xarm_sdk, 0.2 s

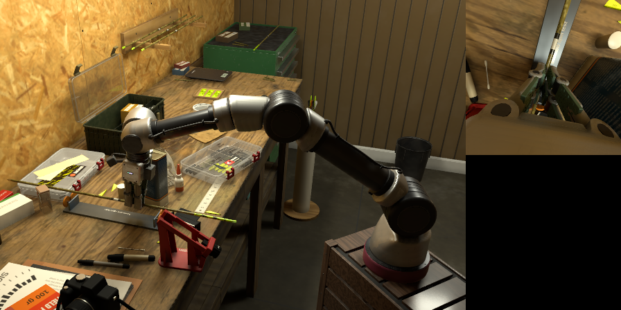R 878 -514 70, 10 -9 -99, -70 -72 0, 6. Camera 1215 691 852, -43 -78 -46, -88 47 2
arm.set_servo_cartesian([878.0, -513.6, 69.8, -179.8, -7.7, -44.4])
arm.set_gripper_position(46)

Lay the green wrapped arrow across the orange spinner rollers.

arm.set_servo_cartesian([877.5, -513.0, 58.6, -179.8, -7.7, -44.3])
arm.set_gripper_position(268)
